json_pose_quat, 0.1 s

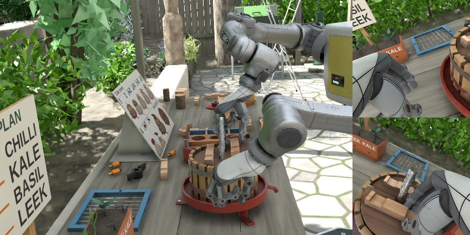R 686 150 182, 2 25 -97, 86 -50 -11, 16, tips 16 33 134, 25 65 136, 7 66 135, -11 46 60. L 806 338 115, -12 -25 -96, -92 39 1, 30, tips 15 -28 134, 26 -74 136, 6 -74 136, -11 -43 71. Base. Camera 1258 1135 602, -36 -88 -29, -91 40 -7
{"right": {"position": [0.686, 0.150, 0.182], "rotation": [0.103, -0.864, -0.488, -0.073], "gripper": 0.016, "thumb": [0.016, 0.033, 0.134], "index": [0.025, 0.065, 0.136], "middle": [0.007, 0.066, 0.135], "ring": [-0.011, 0.046, 0.060]}, "left": {"position": [0.806, 0.338, 0.115], "rotation": [0.120, 0.545, -0.826, 0.075], "gripper": 0.030, "thumb": [0.015, -0.028, 0.134], "index": [0.026, -0.074, 0.136], "middle": [0.006, -0.074, 0.136], "ring": [-0.011, -0.043, 0.071]}, "base": [0.000, 0.000, 0.000]}

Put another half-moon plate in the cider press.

{"right": {"position": [0.686, 0.150, 0.177], "rotation": [0.097, -0.864, -0.489, -0.079], "gripper": 0.001, "thumb": [0.008, 0.057, 0.125], "index": [0.023, 0.052, 0.131], "middle": [0.006, 0.056, 0.131]}}
